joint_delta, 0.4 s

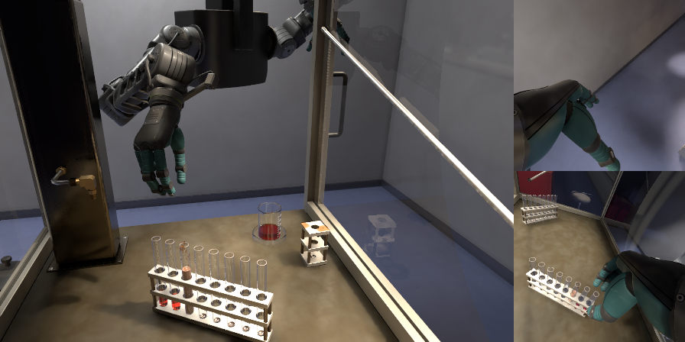R joints 41 52 -16 80 27 -85 60, 626 -573 247, 14 10 -98, 51 -86 -1, 35, tips 15 22 125, 24 71 126, 6 71 125, -10 40 66. L joints 145 43 -107 131 106 -99 128, 364 148 445, 1 -12 -99, -67 -74 9, 96, tips 15 12 123, 21 -106 124, 4 -106 125, -13 -107 122. Torso joints 435. Camera 1180 -842 501, -71 60 -36, 64 77 0

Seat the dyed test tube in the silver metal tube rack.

done
